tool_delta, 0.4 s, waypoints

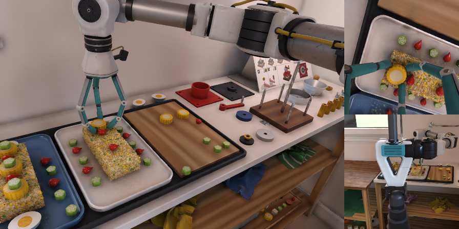R -150 392 585, 0 100 0, 45 0 -90, 41, tips 0 -31 199, 14 8 199, -28 17 199. Camera 458, 4 51 86, 100 -9 0

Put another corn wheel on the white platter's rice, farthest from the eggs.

R500500498500500500513t500498500i514508500m499500500
